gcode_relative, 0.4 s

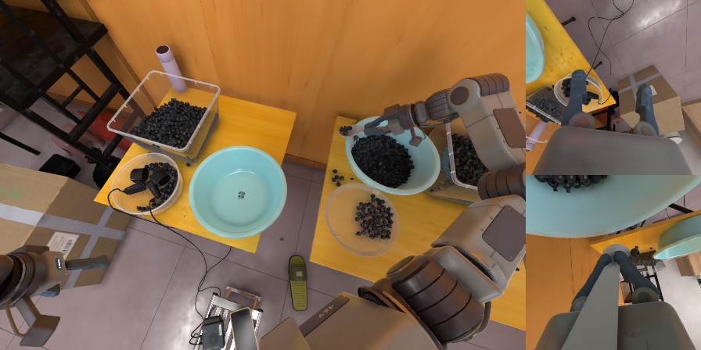R 363 -518 165, 48 39 -78, -63 78 1, 2. L 371 270 264, 0 0 -100, 0 100 0, 72. Base. Head -32 66. Camera 211 -32 666, 35 -21 -91, -52 -85 0

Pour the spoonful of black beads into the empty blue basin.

T1 G91 G1 X30.6 Y83.1 Z3.2 A-0.3 B0.4 C-13.9 S0.5
